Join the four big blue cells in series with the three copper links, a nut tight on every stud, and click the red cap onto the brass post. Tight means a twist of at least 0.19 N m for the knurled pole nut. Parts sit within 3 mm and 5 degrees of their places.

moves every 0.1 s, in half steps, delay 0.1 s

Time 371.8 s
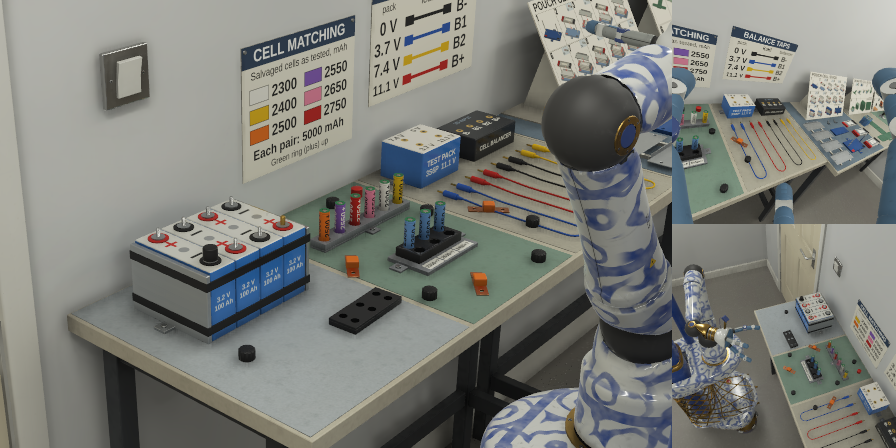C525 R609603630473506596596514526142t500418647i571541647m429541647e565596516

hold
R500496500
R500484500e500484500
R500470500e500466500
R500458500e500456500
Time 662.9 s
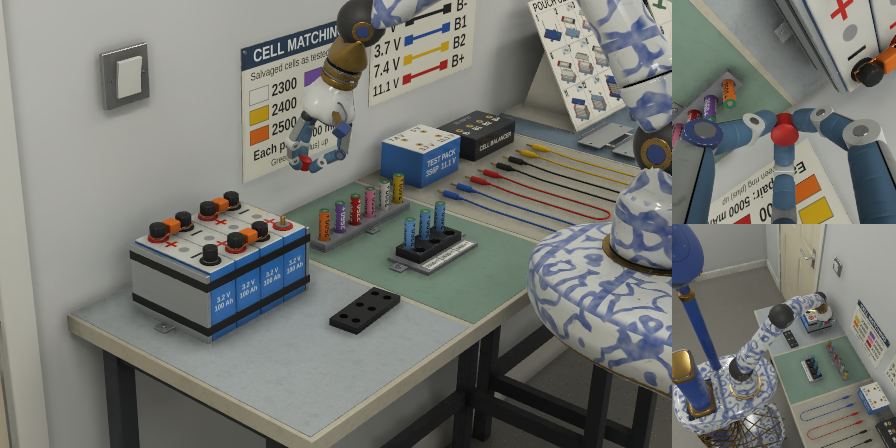C525 R488668663471595510408469524015t500485646i514508645m487508646e582572651

R465494406489488462500e417560492
R472506418492490469500
R481520440495494478500
R485532460498498489500
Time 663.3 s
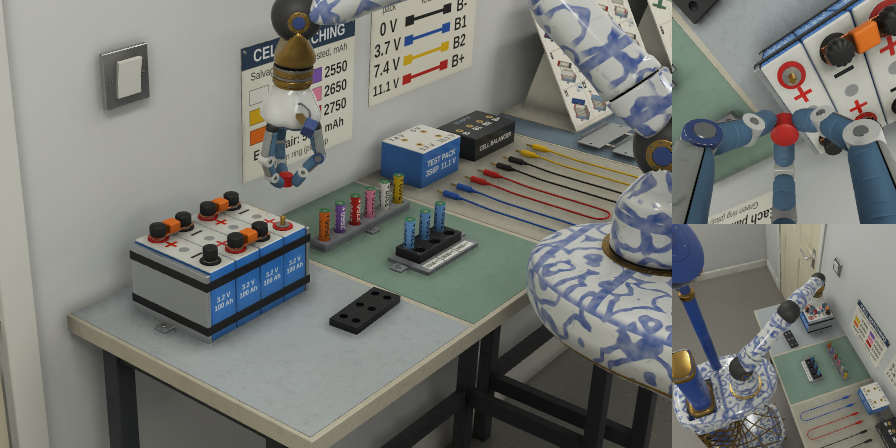C525 R482668642498600501401498516015t500485646i514508645m487508646e562586648

R493534481
R499526494m514491492
R500514500
R500504500500498500500
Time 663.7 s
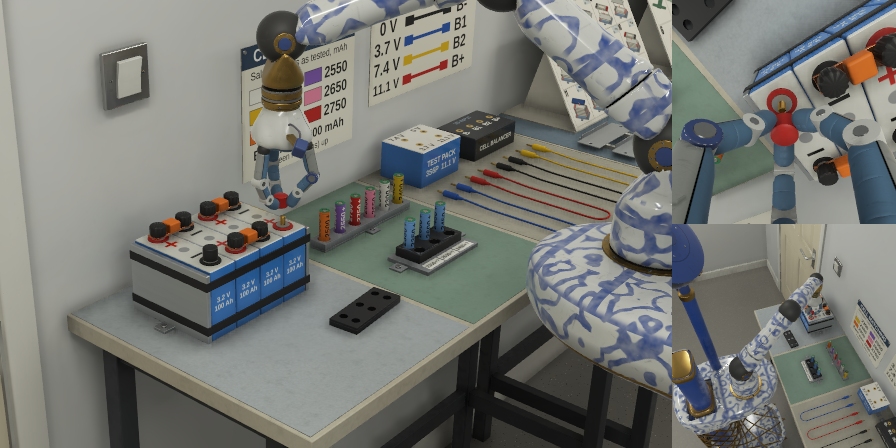C525 R481674640499600501401499516015t500485646i514508645m486508646e559589647

hold
R502500501500500500500
hold
R503504499
R504506498
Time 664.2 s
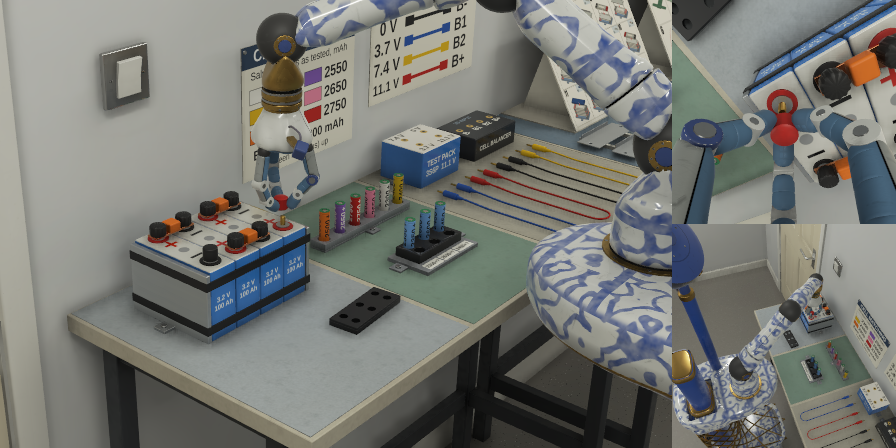C525 R481674640500600501401499516015t500485646i514508645m486507646e559589648

R504508498
R504508498
R503510499
R500510500
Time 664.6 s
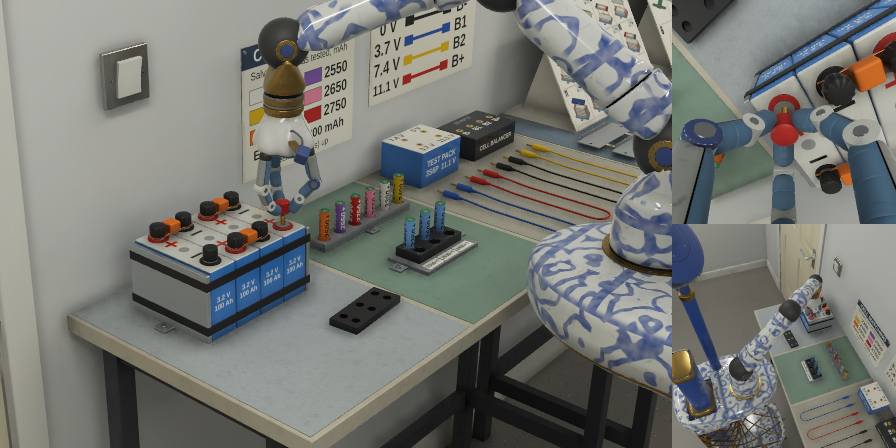C525 R482676640500600501401499516015t500485646i514508645m486507646e559589648

R500510500
R500510500
R500510500
R500510500
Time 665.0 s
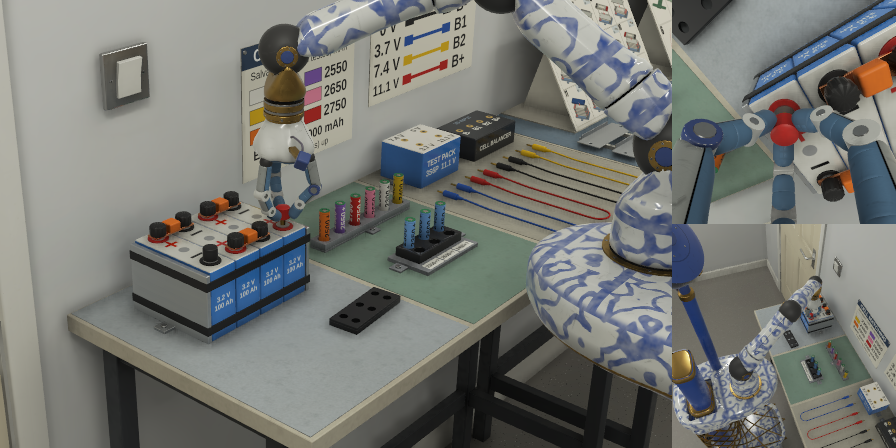C525 R482678640500600501401499516015t500485646i514508645m486507646e559590648

R500510500
R500510500
hold
hold
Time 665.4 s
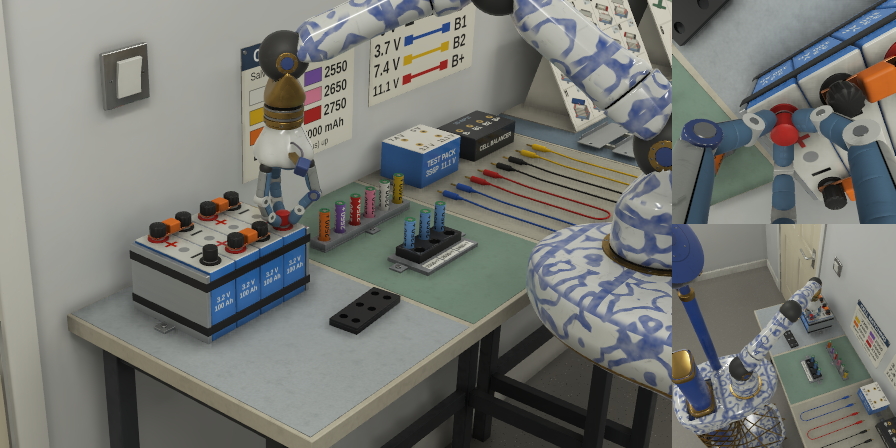C525 R482680639500600501401499516015t500485646i514507645m486507646e558591648

R502502501t500514493i483489490m518490489
Rt500522487i473484480m528484479
Rt500525484i470482476m531482475
R500508500
R500512500i470482476
R500518500
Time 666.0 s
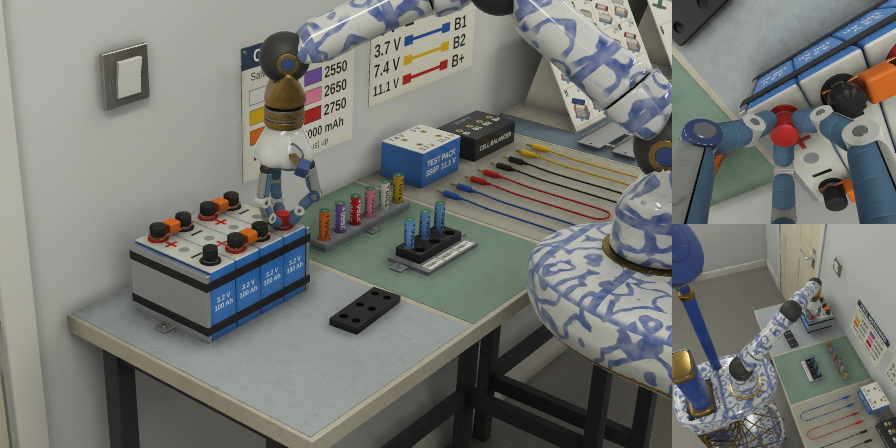C525 R482681640499600501401499516014t500485645i514507645m487507645e558591648

R500522500
R500526500i469483476
R500530500
hold
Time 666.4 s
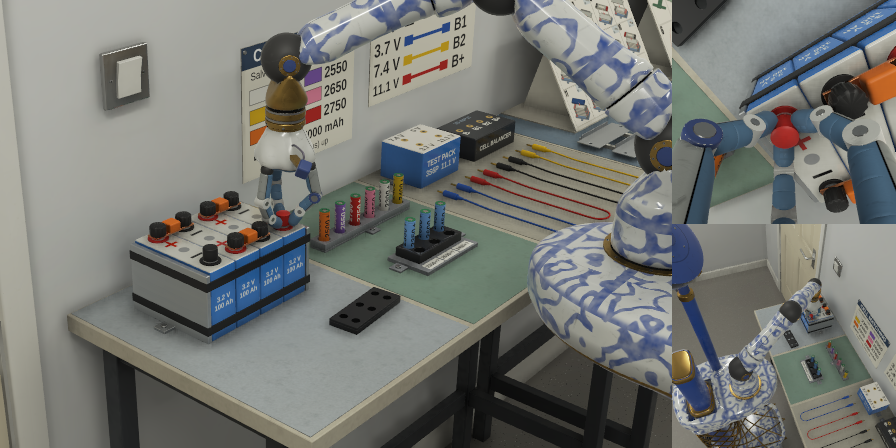C525 R482681640498600500401498516013t500486645i514507645m487507645e558591648

hold
hold
R500512500
R500496500
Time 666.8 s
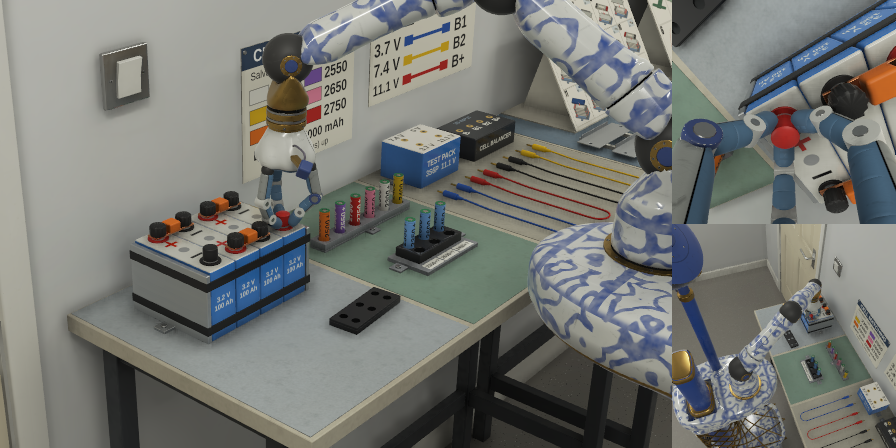C525 R482681640498600500401498516013t500486644i514507645m487508645e558591648

R500494500
hold
hold
R500496500t500513494i483490490m517490490
Rt500501500i499500500m501500500
